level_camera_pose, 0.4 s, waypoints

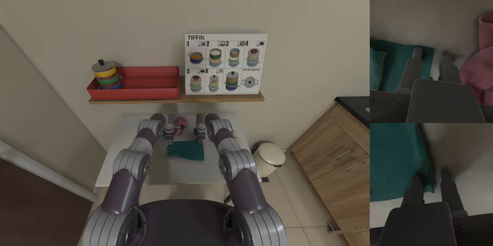R 107 820 567, 1 100 -2, 1 2 100, 28. L -101 820 561, -1 100 -3, 0 3 100, 28. Base. Head 0 48. Camera 833, 0 75 67, 100 0 0
R527705392501600498501502600028 L475705390499600497500503600028 B500500500 E500500

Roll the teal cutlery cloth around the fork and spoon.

R527706392501600498501502600020 L475706390499600497500503600020
